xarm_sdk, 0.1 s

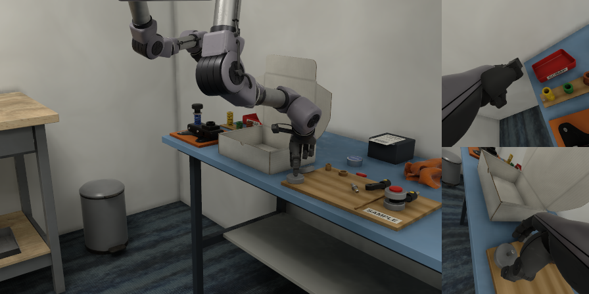R 267 -262 858, 0 0 -100, 82 58 0, 64, tips 15 8 124, 24 86 126, 5 86 125, -11 40 66, -27 37 59. L 593 425 1006, 0 0 -100, -100 0 0, 0, tips 55 -91 68, 30 -143 97, 5 -40 64, -20 -145 97, -44 -122 85. Base. Camera -855 -1005 1342, 69 66 -30, 69 -73 -1
right.set_servo_cartesian([266.7, -261.5, 858.1, 179.9, -0.2, 125.3])
right.set_gripper_position(562)
right.move_thumb(15.2, 7.6, 124.5)
right.move_index(24.1, 86.3, 125.6)
right.move_middle(5.0, 85.9, 125.1)
right.move_ring(-11.3, 40.1, 66.3)
right.move_little(-27.0, 37.5, 59.4)
left.set_servo_cartesian([592.5, 424.5, 1006.4, -180.0, 0.0, -90.0])
left.set_gripper_position(0)
left.move_thumb(55.0, -90.9, 67.8)
left.move_index(30.3, -143.2, 97.5)
left.move_middle(5.0, -40.3, 64.0)
left.move_ring(-20.1, -144.7, 97.4)
left.move_little(-44.2, -121.6, 85.2)
base.move(0.0, 0.0, 0.0)

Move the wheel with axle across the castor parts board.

right.set_servo_cartesian([266.8, -261.6, 841.1, 179.9, -0.1, 125.3])
right.set_gripper_position(568)
right.move_thumb(15.3, 7.0, 124.9)
right.move_index(24.3, 87.3, 125.5)
right.move_middle(5.0, 86.1, 125.1)
right.move_ring(-11.3, 40.2, 66.7)
right.move_little(-27.0, 37.5, 59.9)
left.set_servo_cartesian([592.6, 424.4, 1006.4, -180.0, 0.0, -90.0])
left.move_thumb(54.9, -90.8, 67.9)
left.move_index(30.4, -143.5, 95.9)
left.move_middle(5.0, -40.7, 64.2)
left.move_ring(-20.5, -144.8, 97.3)
left.move_little(-44.4, -121.6, 85.1)
base.move(-0.2, 0.1, 0.0)
